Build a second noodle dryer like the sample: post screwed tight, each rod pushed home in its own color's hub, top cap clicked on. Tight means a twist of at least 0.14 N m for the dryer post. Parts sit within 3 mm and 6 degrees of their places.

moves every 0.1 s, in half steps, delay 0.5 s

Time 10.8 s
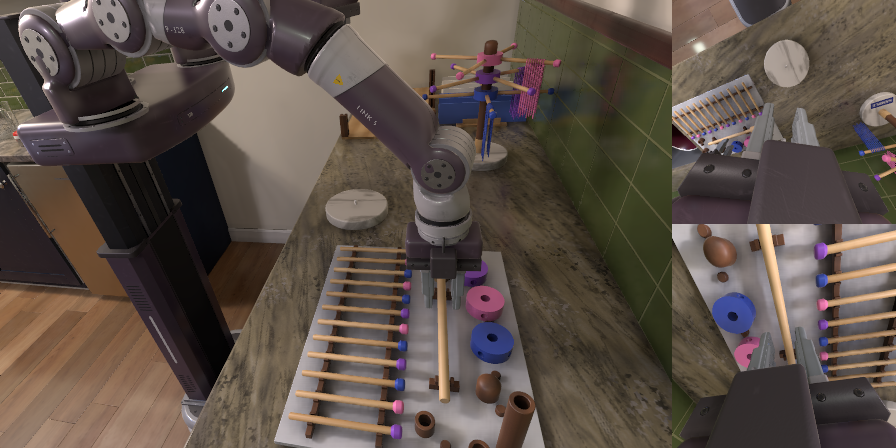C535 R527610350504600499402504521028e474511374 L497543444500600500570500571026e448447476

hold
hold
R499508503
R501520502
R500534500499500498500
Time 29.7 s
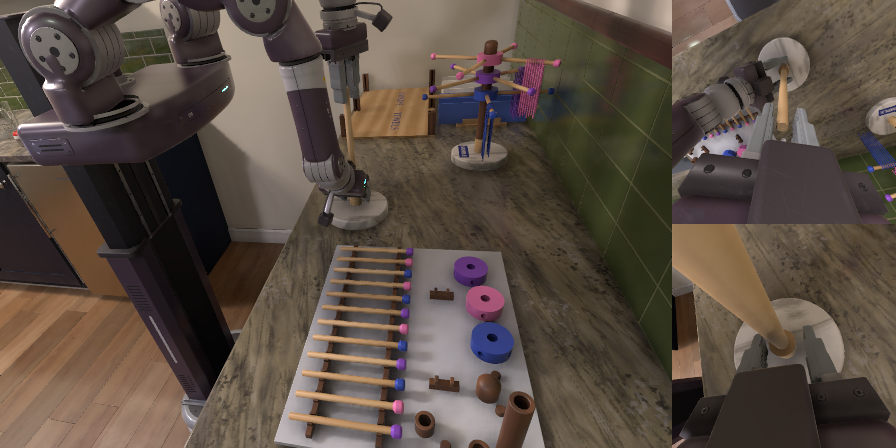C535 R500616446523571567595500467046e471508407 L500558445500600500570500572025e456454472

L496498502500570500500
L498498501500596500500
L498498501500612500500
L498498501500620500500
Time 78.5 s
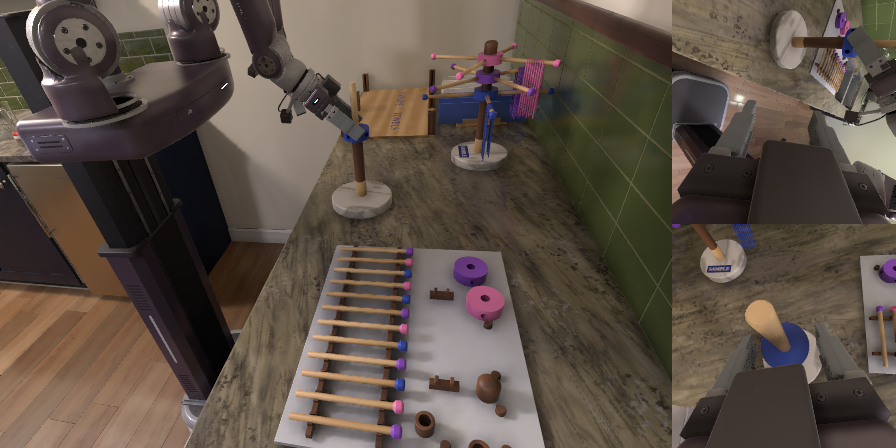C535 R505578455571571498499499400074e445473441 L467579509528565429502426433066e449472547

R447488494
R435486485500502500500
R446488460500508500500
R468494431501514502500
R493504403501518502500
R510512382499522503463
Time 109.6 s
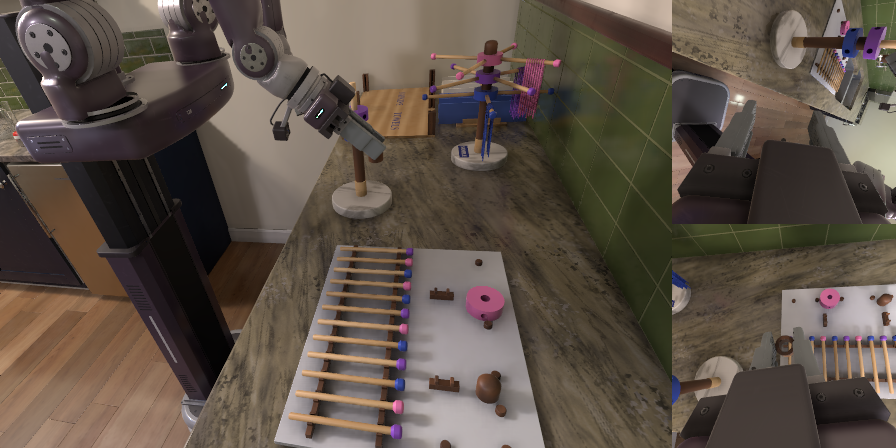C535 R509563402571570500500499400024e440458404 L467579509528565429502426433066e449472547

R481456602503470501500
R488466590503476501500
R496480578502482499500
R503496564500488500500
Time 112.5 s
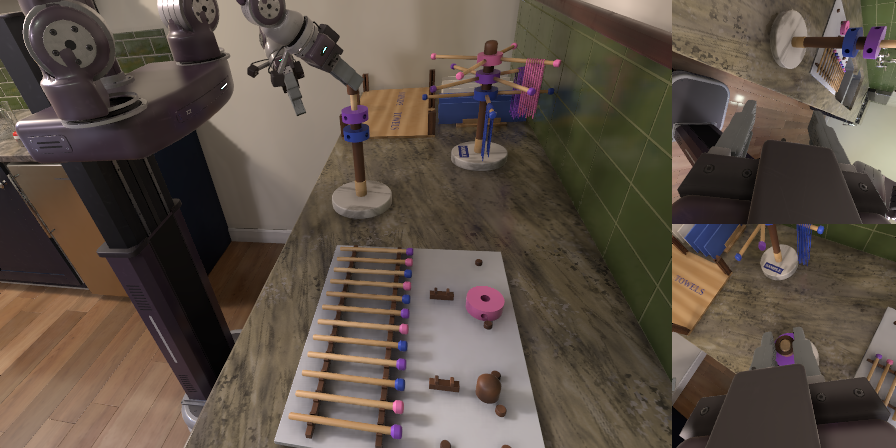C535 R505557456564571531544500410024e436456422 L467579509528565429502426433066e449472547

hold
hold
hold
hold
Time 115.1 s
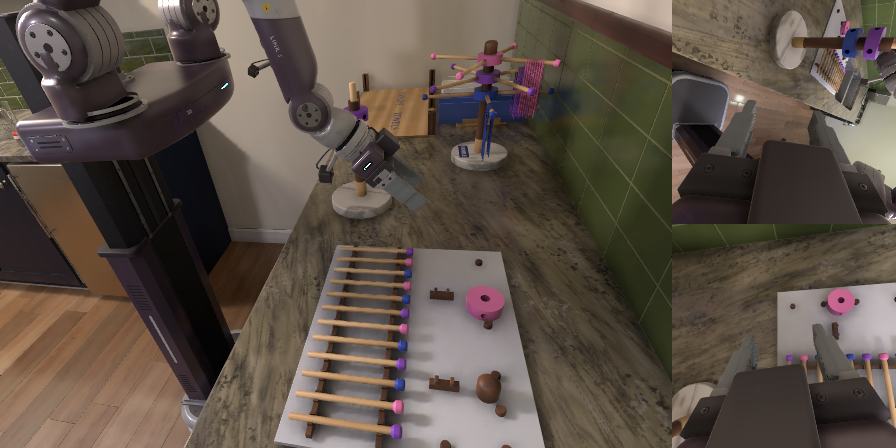C535 R530591389570571492488500401068e464488396 L468579509528565429502426433066e449472547

R519526457499508498500
R507510480
hold
hold
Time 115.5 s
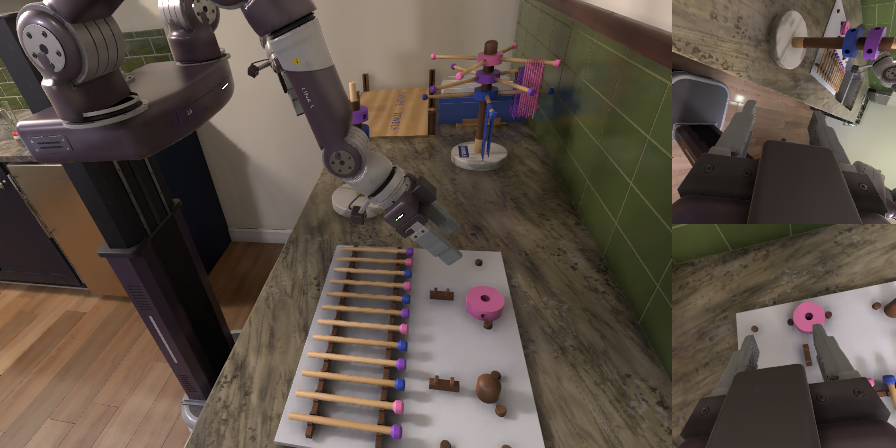C535 R540604369568571483475500403068e470503386 L468579509528565429502426433066e449472547

hold
R499500498
hold
R501504497
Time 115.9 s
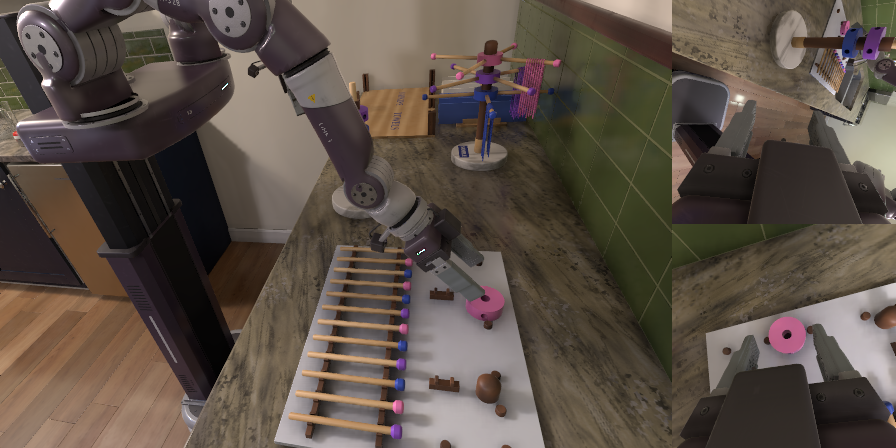C535 R544609361568571480471500404068e471509383 L467579508528565429502426433066e449472547

R507512497
R513522494
R518532492
R518534492
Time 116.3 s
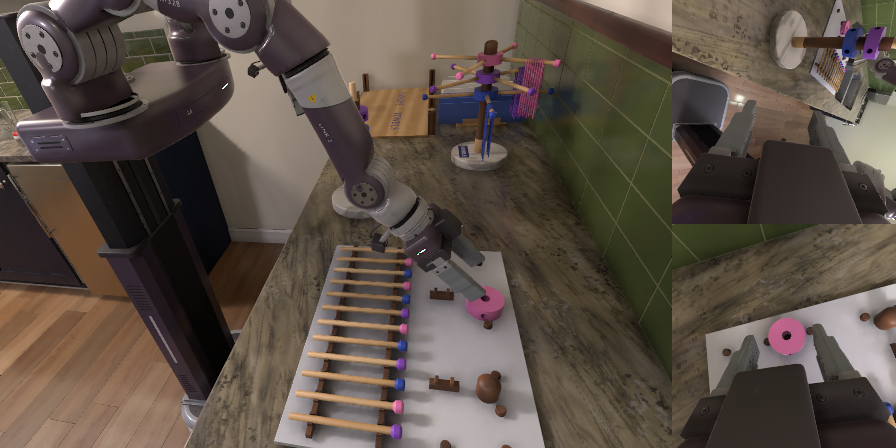C535 R544609361568570479471500404068e471509384 L468579508528565429502426433066e449472547

R513532494
R505522496
R499514498
R497506499
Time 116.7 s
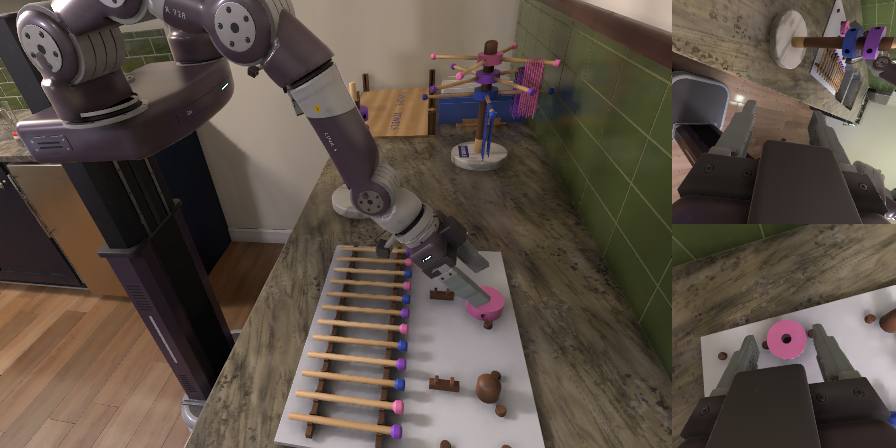C535 R547614360568571479471500404068e472515383 L467579509528565429502426433066e449472547

hold
R500498500
R500498500500500500483
hold
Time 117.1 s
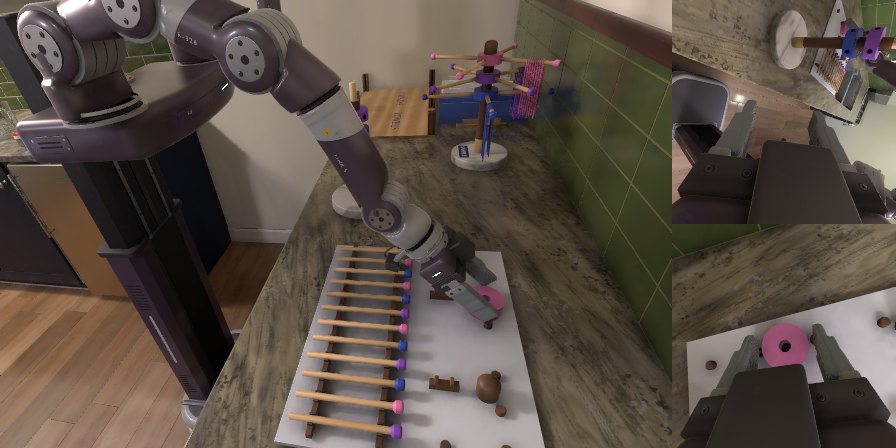C535 R550620359568571479471500404068e472522383 L468579508528565429502426433066e449472547

R497498499
hold
hold
R497498499500500500490
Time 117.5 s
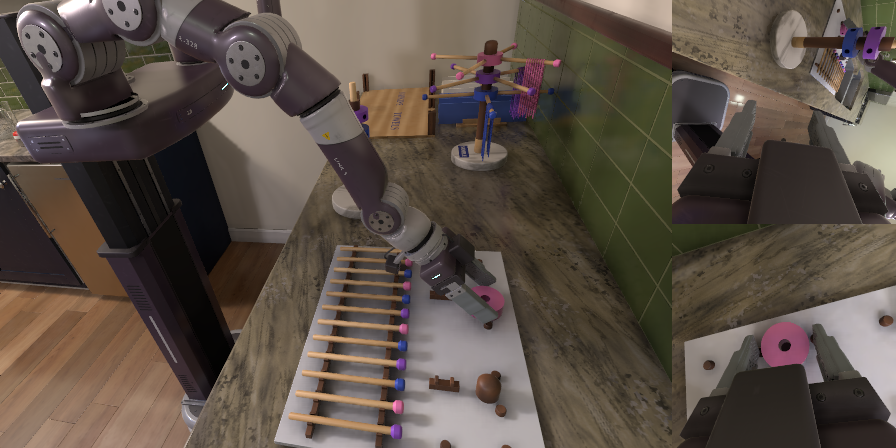C535 R550620359568571479471500404057e473523383 L467579508528565429502426433066e449472547

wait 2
R497482499
R496466502
R489446515
R481432532500498500500
R471426554500496500500
R460428574501494502500
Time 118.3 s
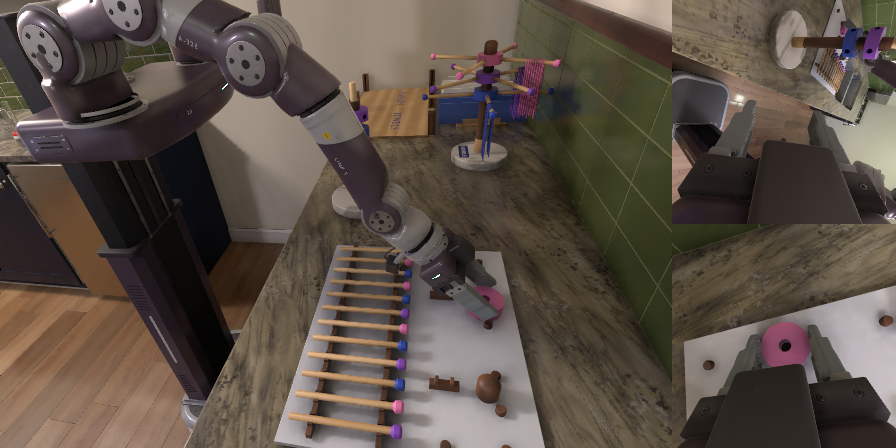C535 R550619359568571479471500404057e472521383 L468579508528565429502426433066e449472547

R453430583501494502500
R451430589501492502500
R452430590501490502500
R452430590501490502500
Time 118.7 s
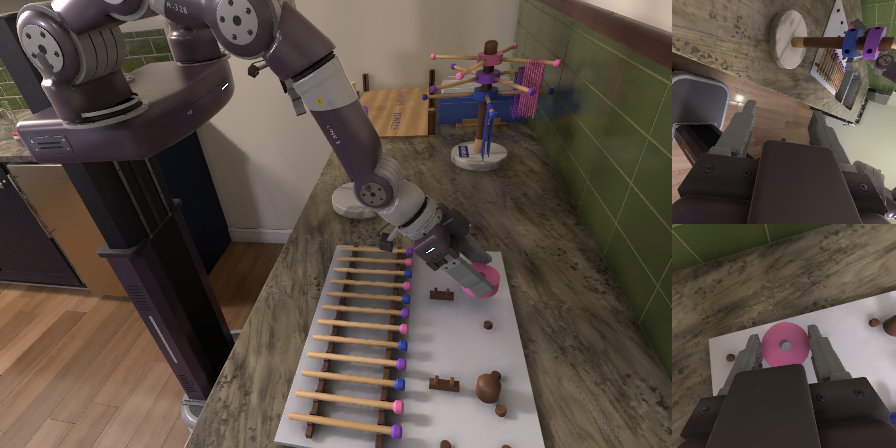C535 R546606366568570480472500404057e472506387 L467579508528565429502426433066e449472547

R450430591500490500500
R450430591500488500500
R451432589501488502500
R452430590501486502500
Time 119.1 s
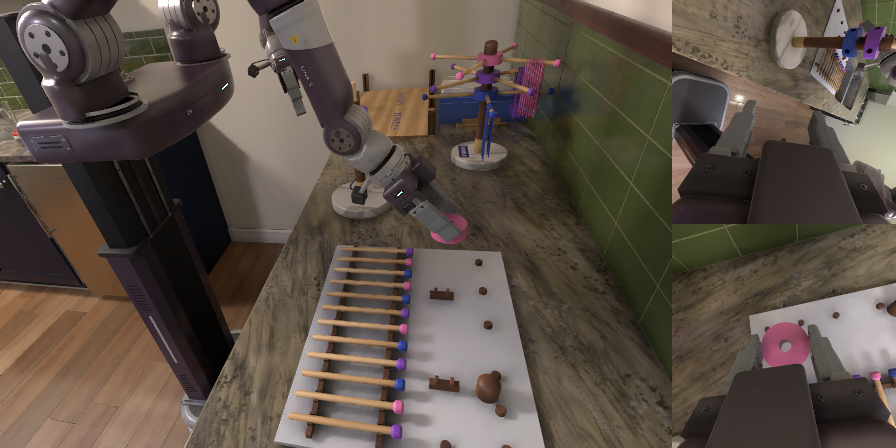C535 R536591384569571484477500403057e467488397 L467579509528565429502426433066e449472547

R452430590502486499500
R450430591502484499500
R450430591500484500500
R450430591500482500500
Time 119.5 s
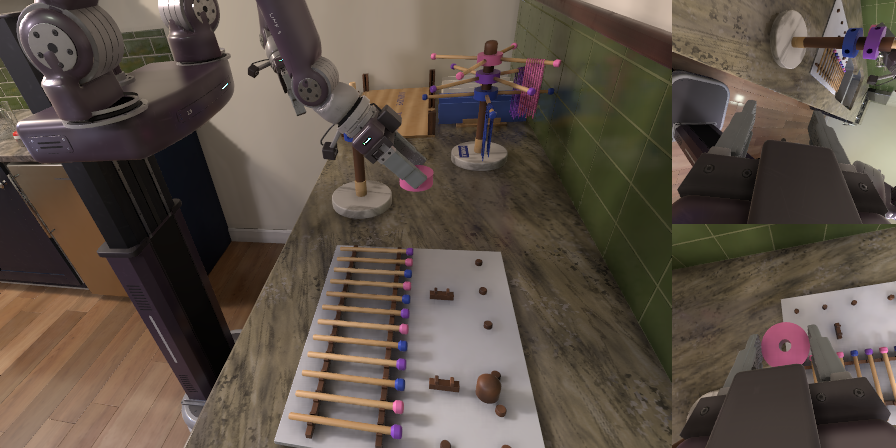C535 R526576404569571489485500401057e458472408 L467579509528565429502426433066e449472547

R450430591502482499500
R452432590503482501500
R456440586501482502500
R467452580500484500500
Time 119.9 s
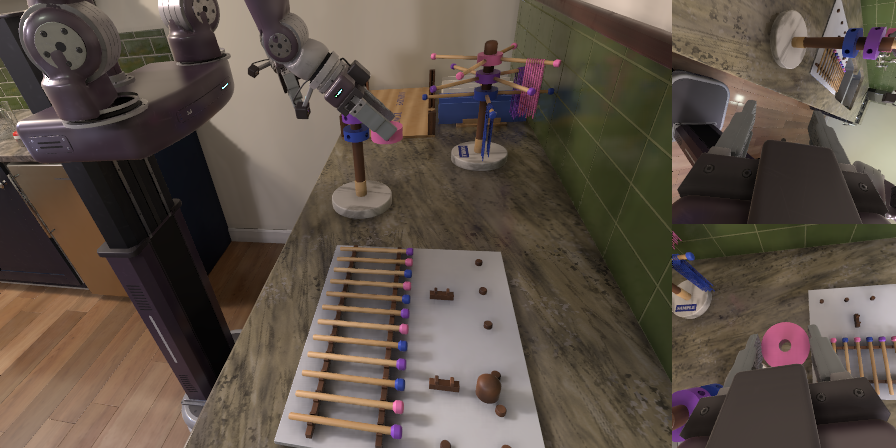C535 R515562423571571496495499400057e445459417 L468579509528565429502426433066e449472547

R482472569502488499500
R494490557
R503502538500496500500
R507504521
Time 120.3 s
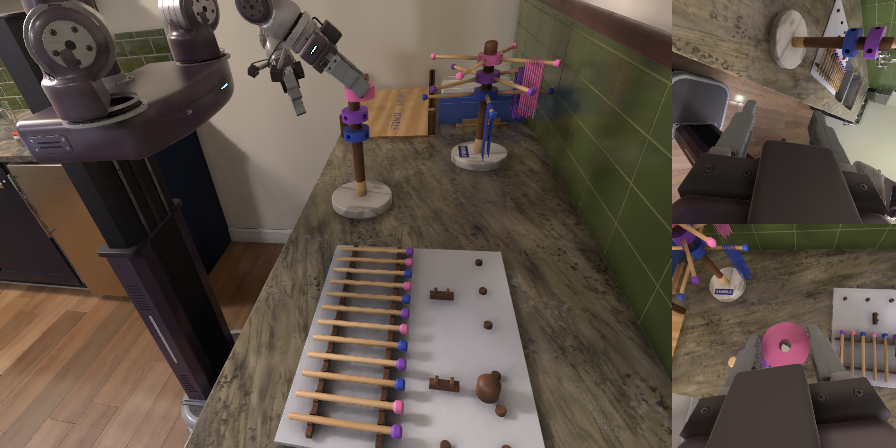C535 R506548442570571505507500400057e432449421 L467579509528565429502426433066e449472547

R503502507
hold
hold
hold
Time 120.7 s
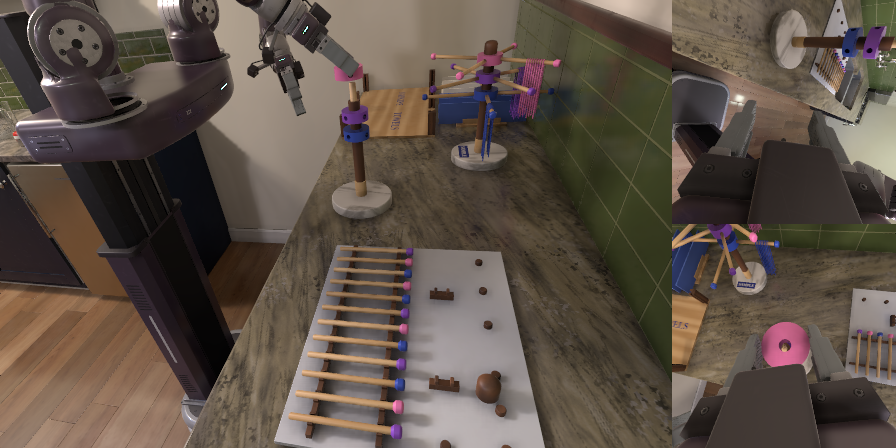C535 R504545454570571509513499401057e431448426 L467579509528565429502426433066e449472547

hold
R500504500
R500508500
R499510498
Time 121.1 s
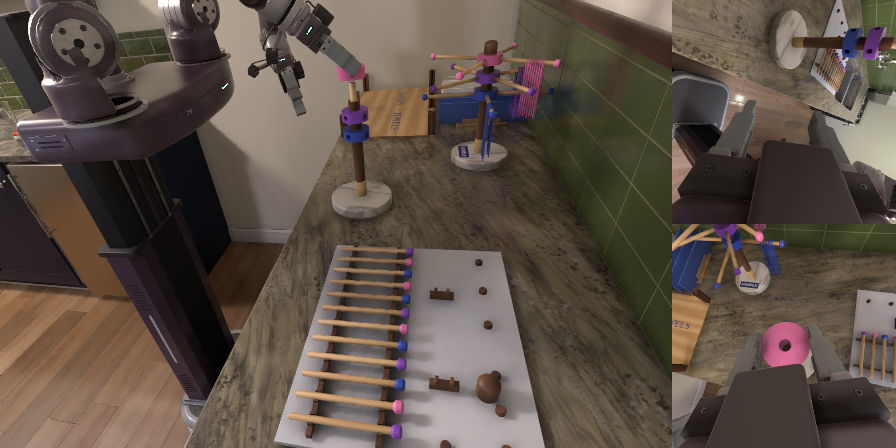C535 R505546455570570509513500401057e431448427 L467579509528565429502426433066e449472547

R498510496
R498510496
R498508496
R497506499
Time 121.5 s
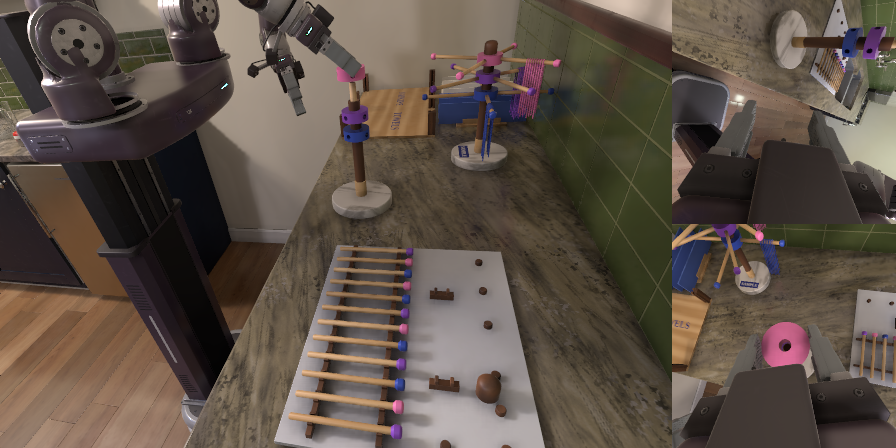C535 R505547455570571509513500401057e432449427 L467579509528565429502426433066e449472547

hold
hold
hold
R498514496
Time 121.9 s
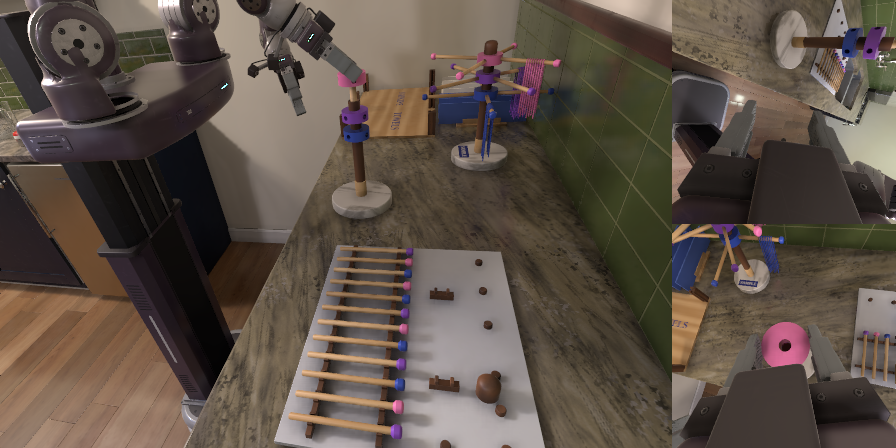C535 R505549455570570509513500401057e433450428 L467579509528565429502426433066e449472547

R498528496
R498532496
R497528499
R497518499
R497508497
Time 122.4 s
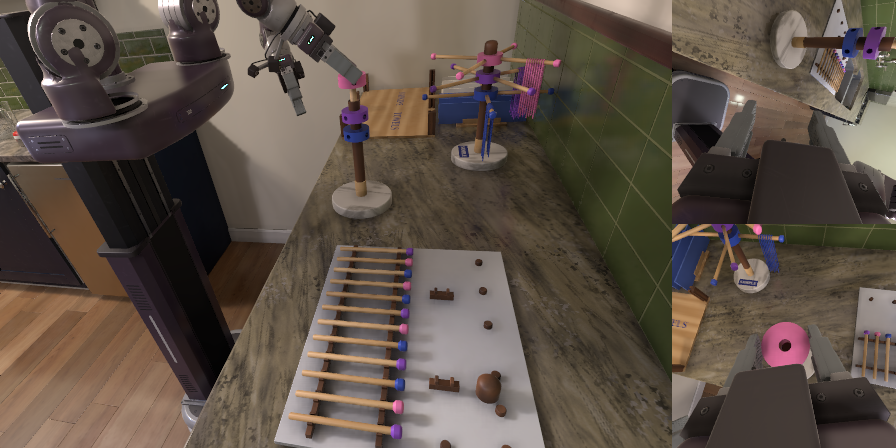C535 R505550455570570509513500401057e434451429 L467579509528565429502426433066e449472547

hold
R497500497500500500517
R499498498
hold
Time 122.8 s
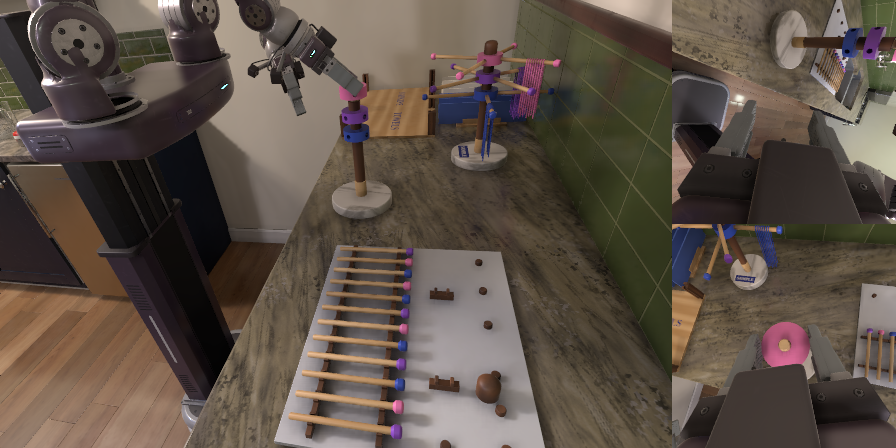C535 R505557455570571509513500401057e437455431 L467579509528565429502426433066e449472547

hold
hold
hold
R485496496
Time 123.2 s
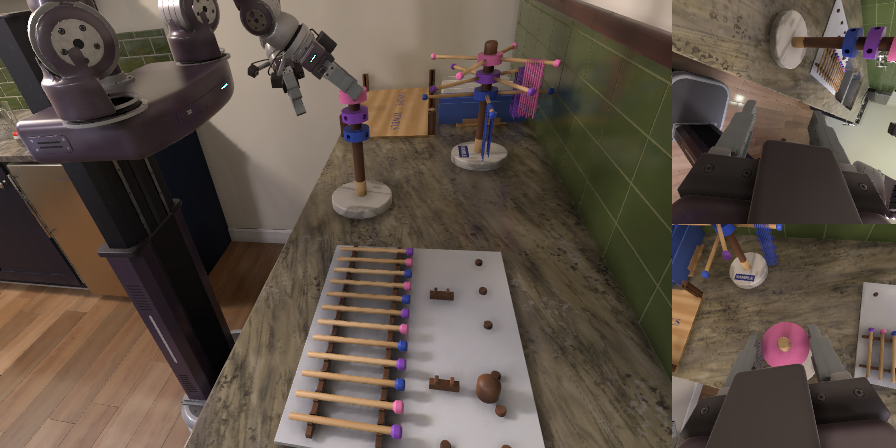C535 R505557455570571509513500401074e437456431 L467579509528565429502426433066e449472547

R471494493
R452490490
R436488482499502503500
R428490464498504510500
R433498444496506517500
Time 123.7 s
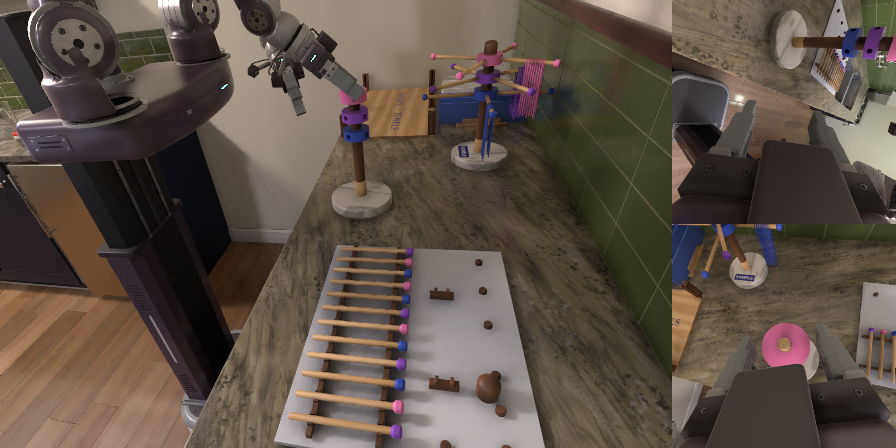C535 R504557455570571509513500401074e437455431 L467579509528565429502426433066e449472547

R453516426500508526500
R477534416507508536460
R497550421510508539460
R508556433513506536463
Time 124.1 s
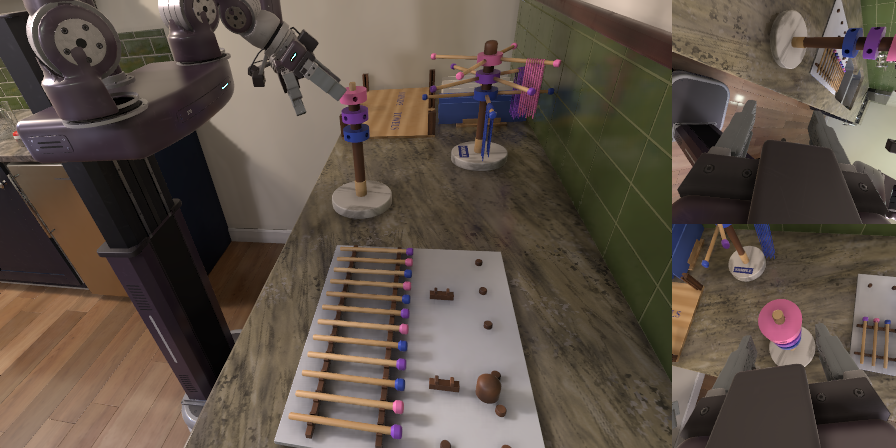C535 R492555451568572508512499401074e429451428 L467579509528565429502426433066e449472547

R512562432509508531500
R512568421497512529500
R514568422492514527500
R514558437492512523500
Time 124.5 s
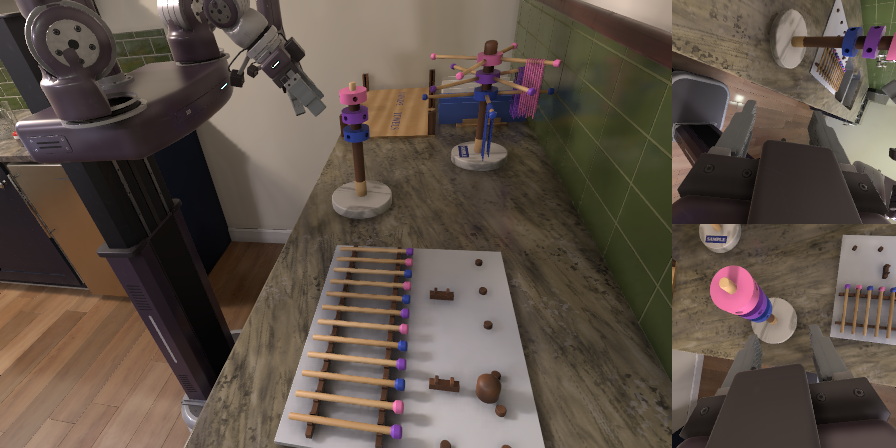C535 R486561436551586508507505400034e430449418 L467579509528565429502426433066e449472547

R513548449494508518500
R511542454496508515500
R510546448496508517500
R511560434496510521500
